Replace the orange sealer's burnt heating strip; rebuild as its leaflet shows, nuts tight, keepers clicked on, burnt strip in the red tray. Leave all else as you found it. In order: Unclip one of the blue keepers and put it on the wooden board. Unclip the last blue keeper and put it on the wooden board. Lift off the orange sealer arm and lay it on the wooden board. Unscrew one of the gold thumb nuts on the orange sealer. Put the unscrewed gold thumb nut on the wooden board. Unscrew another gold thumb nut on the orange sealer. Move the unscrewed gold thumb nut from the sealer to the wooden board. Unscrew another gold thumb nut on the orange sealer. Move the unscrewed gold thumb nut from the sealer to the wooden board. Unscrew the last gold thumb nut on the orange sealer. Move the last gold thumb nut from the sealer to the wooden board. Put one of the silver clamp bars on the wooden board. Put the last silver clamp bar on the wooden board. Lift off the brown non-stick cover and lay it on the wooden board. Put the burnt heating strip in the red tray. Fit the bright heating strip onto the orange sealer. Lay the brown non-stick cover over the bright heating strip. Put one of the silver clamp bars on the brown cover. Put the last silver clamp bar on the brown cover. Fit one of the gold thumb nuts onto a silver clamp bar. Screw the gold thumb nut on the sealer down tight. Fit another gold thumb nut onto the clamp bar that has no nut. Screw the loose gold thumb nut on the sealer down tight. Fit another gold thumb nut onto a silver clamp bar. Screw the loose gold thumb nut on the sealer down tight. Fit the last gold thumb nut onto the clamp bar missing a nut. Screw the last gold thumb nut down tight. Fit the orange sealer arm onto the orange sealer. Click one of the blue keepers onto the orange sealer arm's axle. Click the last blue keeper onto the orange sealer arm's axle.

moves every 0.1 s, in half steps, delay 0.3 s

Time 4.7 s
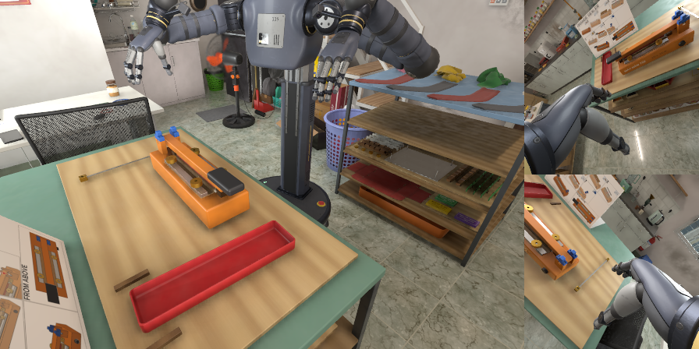C533 R417548467500600500441500419096t515488623i521606624m504606625r487607622l472604602e395529554 L541552431500600500559500581096t515512623i521394624m504394625r487393622l472396602e619546476

hold
R500494500 L500494500
R500480500e500482500 L500480500e500480500
R500466500e500464500 L500464500e500464500
R501460502e500458500 L501458502e500460500
R499464503e500464500 L499464503e498466501
R500476500e501476502 L498478501e499476503
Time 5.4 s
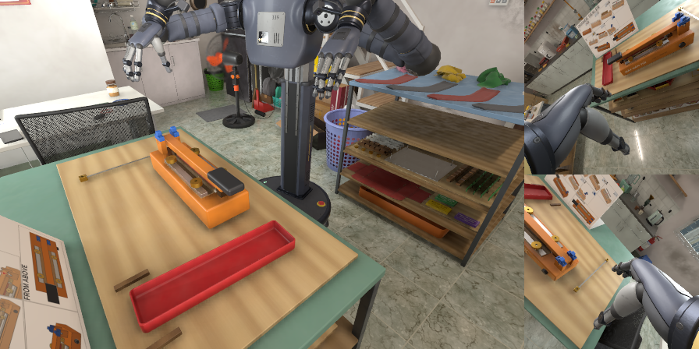C533 R417544467500600500441500419096t515488623i521606624m504606625r487607622l472604602e395525554 L541547431500600500559500581096t515512623i521394624m504394625r487393622l472396602e619541475

hold
hold
hold
hold
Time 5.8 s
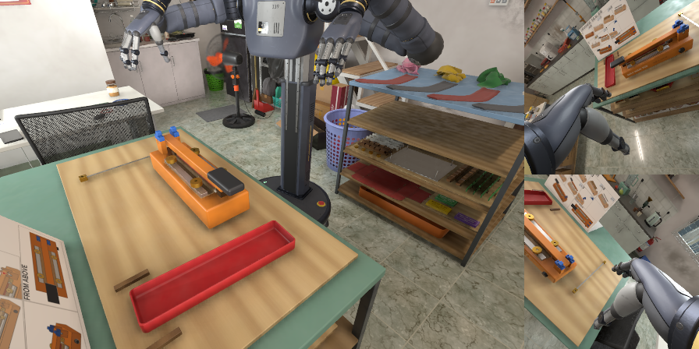C533 R417539467500600500441500419096t515488623i521606624m504606625r487607622l472604602e395519554 L541542431500600500559500581096t515512623i521394624m504394625r487393622l472396602e619536476

hold
B500500502
B500500507
B500500516
B500500526
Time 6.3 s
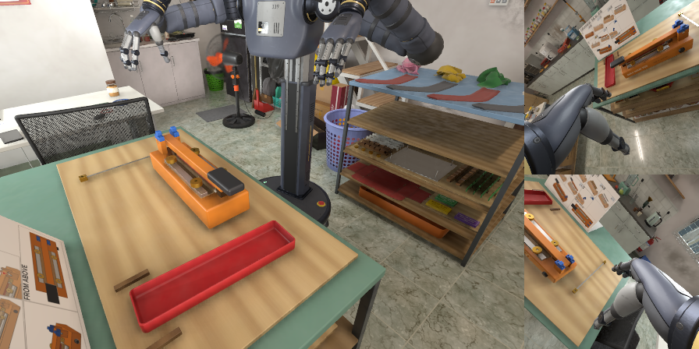C533 R417539467500600500441500419096t515488623i521606624m504606625r487607622l472604602e395519554 L541542431500600500559500581096t515512623i521394624m504394625r487393622l472396602e619536476

L504500500 B500500534
B500500542
R502500499 B500500549
R502500499 B500500556
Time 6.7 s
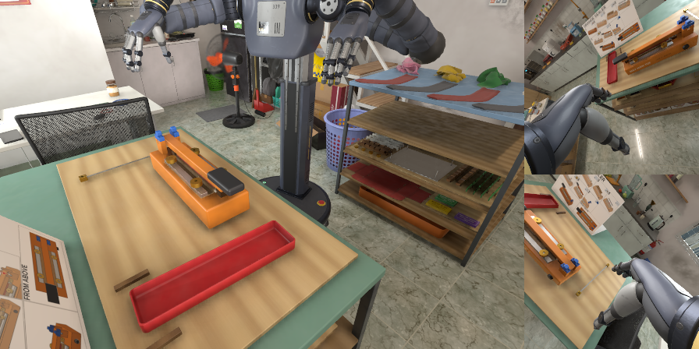C533 R423539461500600500446500416096t515488623i521606624m504606625r487607622l472604602e397519545 L549542432500600500554500584096t515512623i521394624m504394625r487393622l472396602e626536483

B500500561
R503498501 L503500501 B500500567
R503498501 B500500572
B500500575
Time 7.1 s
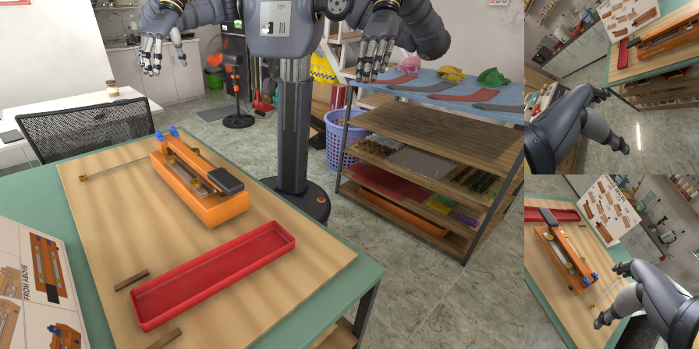C533 R442539447500600500460500408096t515488623i521606624m504606625r487607622l472604602e404519524 L571542438500600500540500592096t515512623i521394624m504394625r487393622l472396602e639536501

L501498502 B500500577
B500500579
B500500580
B500500580
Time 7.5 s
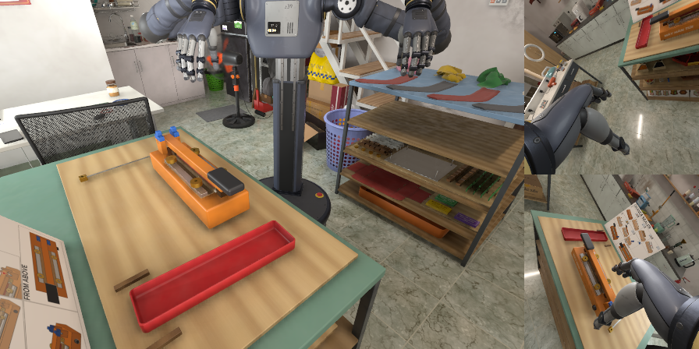C533 R473539432500600500482500402096t515488623i521606624m504606625r487607622l472604602e418519497 L600542452500600500518500598096t515512623i521394624m504394625r487393622l472396602e652537530

B500500579
B500500576
B500500573
B500500568
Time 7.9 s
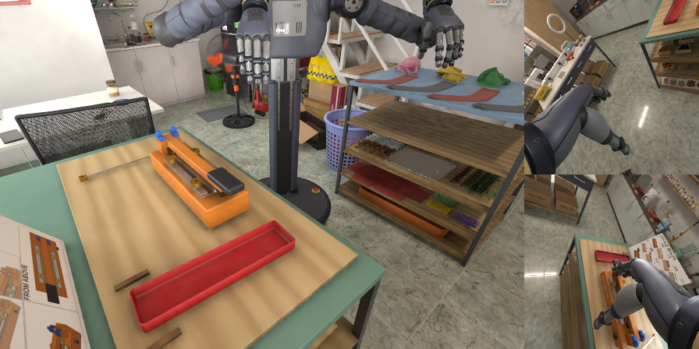C533 R509539423500600500506500400096t515488623i521606624m504606625r487607622l472604602e440519473 L628542474500600500494500600096t515512623i521394624m504394625r487393622l472396602e659537563

B500500563
B500500557
B500500551
R497500499 L497500499 B500500543
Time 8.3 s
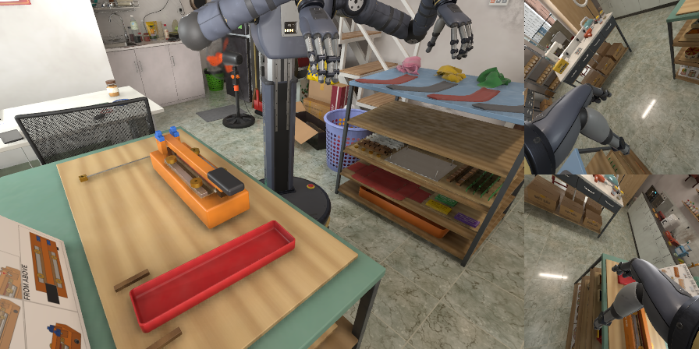C533 R542538424500600500528500404096t515488623i521606624m504606625r487607622l472604602e463519458 L647542500500600500472500596096t515512623i521394624m504394625r487393622l472396602e658537591

B500500535
B500500527
R497500499 L499498498 B500500519
R497500499 B500500510
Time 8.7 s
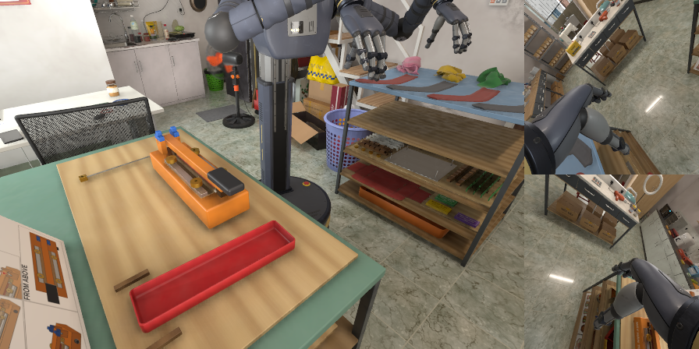C533 R564538428500600500542500409096t515488623i521606624m504606625r487607622l472604602e479519451 L656542519500600500458500591096t515512623i521394624m504394625r487393622l472396602e654537610

R497500499 L498500496 B502500502
B507500499
B514500499
B521500500
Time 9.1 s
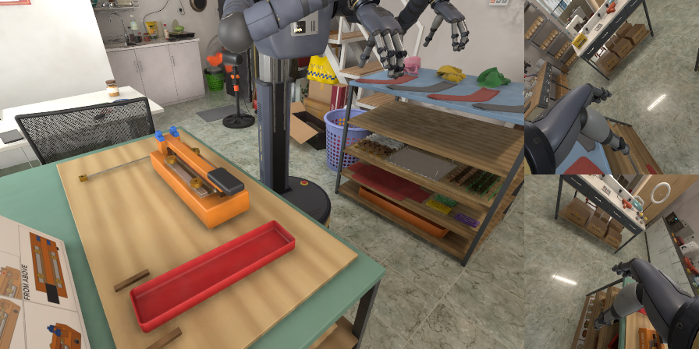C533 R571538430500600500547500412096t515488623i521606624m504606625r487607622l472604602e483519449 L658542525500600500453500589096t515512623i521394624m504394625r487393622l472396602e653536614

B529500500
B536500500
B542500499
B548500499
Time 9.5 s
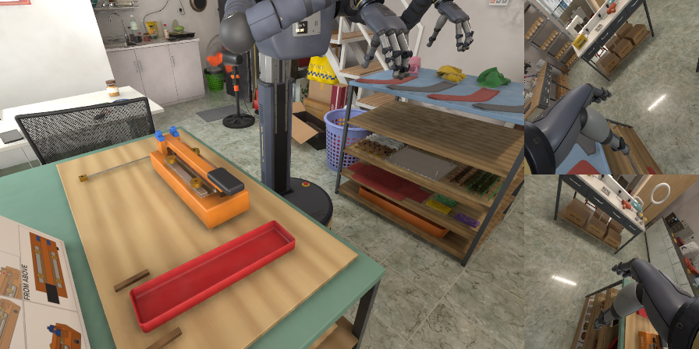C533 R574538424500600500547500411096t515488623i521606624m504606625r487607622l472604602e487519441 L661542518500600500454500589096t515512623i521394624m504394625r487393622l472396602e657536606

B553500500
B557500500
B561500500
B565500500
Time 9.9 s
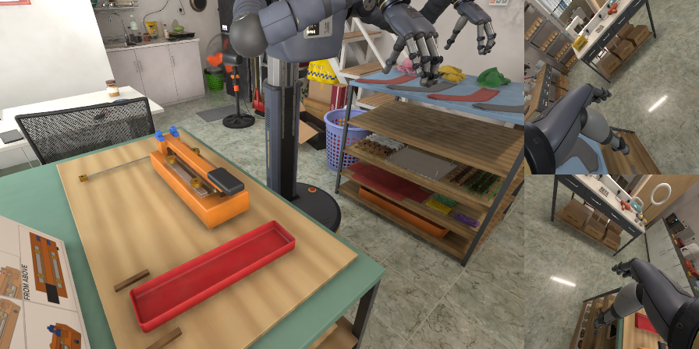C533 R583538406500600500546500411096t515488623i521606624m504606625r487607622l472604602e497519422 L670542501500600500454500589096t515512623i521394624m504394625r487393622l472396602e667536587

B568500500
B569500500
B570500500
B570500500
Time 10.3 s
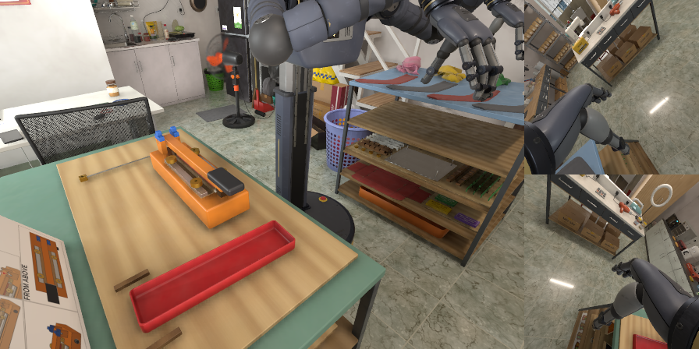C533 R596538382500600500546500411096t515488623i521606624m504606625r487607622l472604602e510519397 L683542476500600500454500589096t515512623i521394624m504394625r487393622l472396602e680536562

B570500500
B568500500
B565500500
B562500500
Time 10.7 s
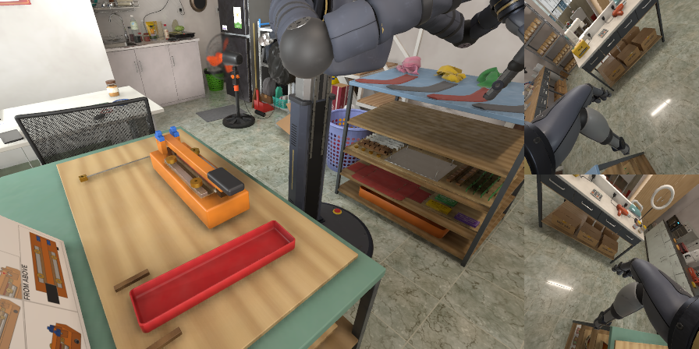C533 R610539354500600500546500411096t515488623i521606624m504606625r487607622l472604602e525519369 L698542448500600500454500589096t515512623i521394624m504394625r487393622l472396602e695536534

B559500500
B554500500
B549500500
B544500500
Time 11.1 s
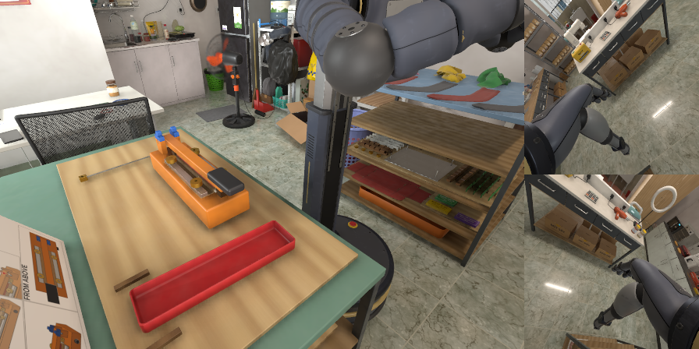C533 R624539328500600500546500411096t515488623i521606624m504606625r487607622l472604602e538519345 L711542422500600500454500589096t515512623i521394624m504394625r487393622l472396602e708536510

B537500500
B530500500
B524500500
B517500500
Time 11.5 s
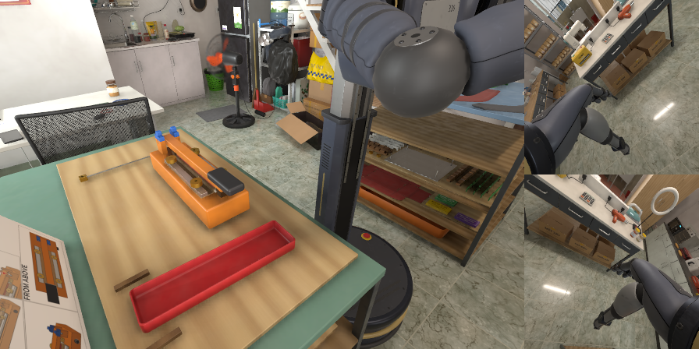C533 R633539309500600500546500411096t515488623i521606624m504606625r487607622l472604602e547519327 L721542404500600500454500589096t515512623i521394624m504394625r487393622l472396602e717536492

B509500500
B502500499
B499500494
B499500486
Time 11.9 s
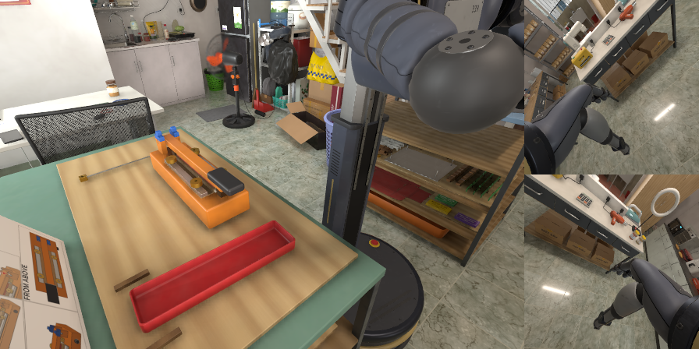C533 R638539301500600500546500411096t515488623i521606624m504606625r487607622l472604602e550519320 L726542395500600500454500589096t515512623i521394624m504394625r487393622l472396602e720536485

B500500478
R497502495 B500500471
L500500496 B500500464
B500500457
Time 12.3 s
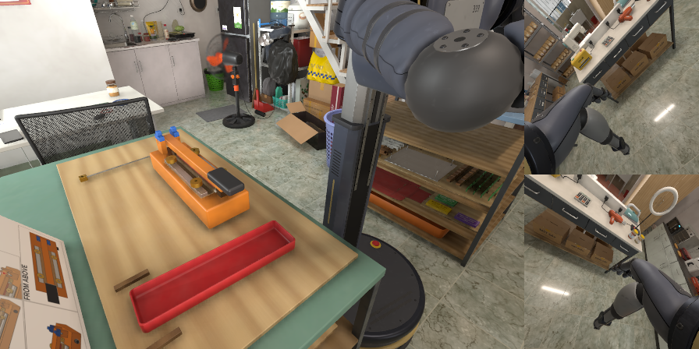C533 R634538301500600500544500410096t515488623i521606624m504606625r487607622l472604602e546519322 L724542392500600500456500590096t515512623i521394624m504394625r487393622l472396602e722536480

L498498501 B500500451
R498500501 B500500446
L499500498 B500500440
B500500435
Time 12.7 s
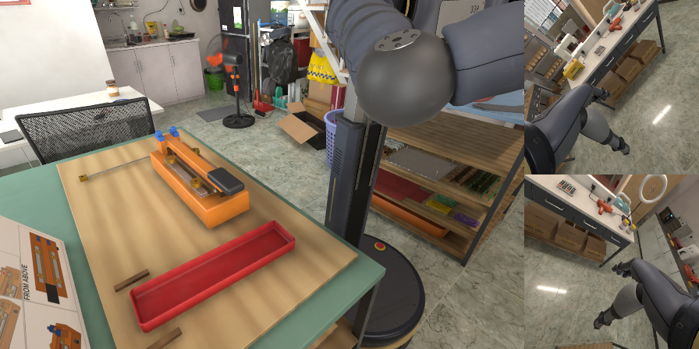C533 R616538296500600500533500406096t515488623i521606624m504606625r487607622l472604602e530519329 L717542376500600500467500594096t515512623i521394624m504394625r487393622l472396602e726536463

R497500499 L497500499 B500500431
B500500427
B500500424
B500500421
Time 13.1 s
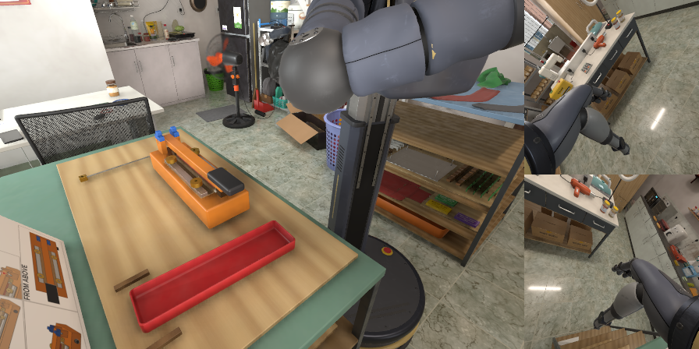C533 R588539294500600500514500401096t515488623i521606624m504606625r487607622l472604602e509519343 L702542353500600500486500599096t515512623i521394624m504394625r487393622l472396602e727536436

B500500420
B500500419
L498498501 B500500418
R499498503 B500500418
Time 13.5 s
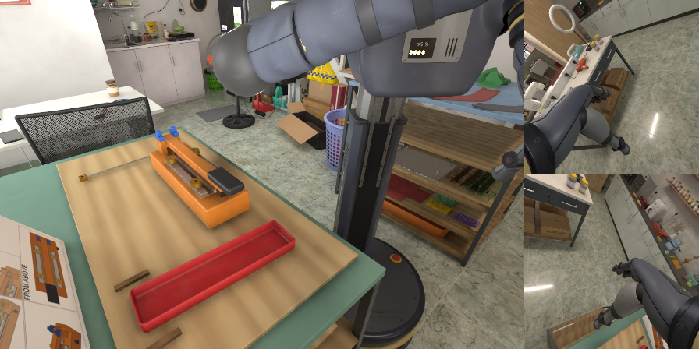C533 R552539299500600500491500400096t515488623i521606624m504606625r487607622l472604602e487519366 L677542330500600500510500600096t515512623i521394624m504394625r487393622l472396602e721535404

B500500419
B500500421
B500500423
B500500427
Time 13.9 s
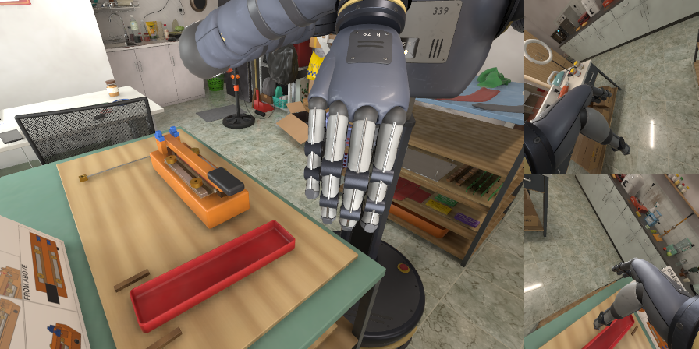C533 R517539314500600500466500406096t515488623i521606624m504606625r487607622l472604602e471519395 L646542312500600500534500594096t515512623i521394624m504394625r487393622l472396602e707535372

B500500431
B500500435
R502500499 L503500501 B500500439
B500500445
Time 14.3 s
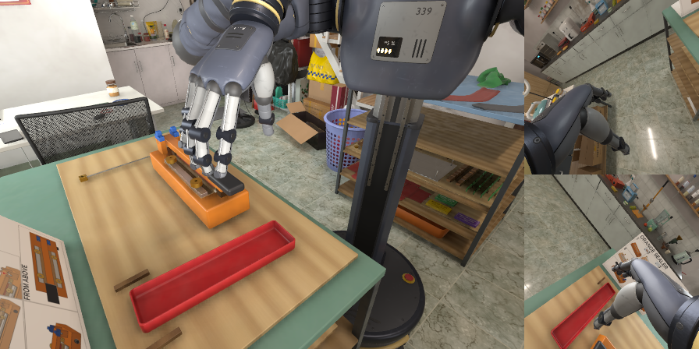C533 R489538334500600500445500416096t515488623i521606624m504606625r487607622l472604602e463519424 L614542303500600500555500583096t515512623i521394624m504394625r487393622l472396602e688535348

B500500451
B500500458
B500500465
R502500499 B500500471
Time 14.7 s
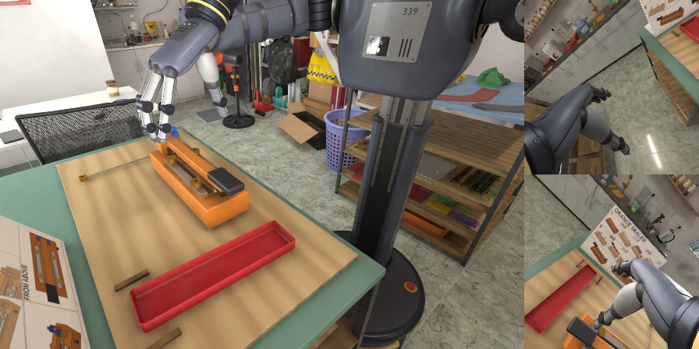C533 R471539355500600500431500428096t515488623i521606624m504606625r487607622l472604602e461519446 L588542301500600500569500572096t515512623i521394624m504394625r487393622l472396602e670535333

L502500499 B500500478
B500500486
R501500497 L504500500 B500500494
hold
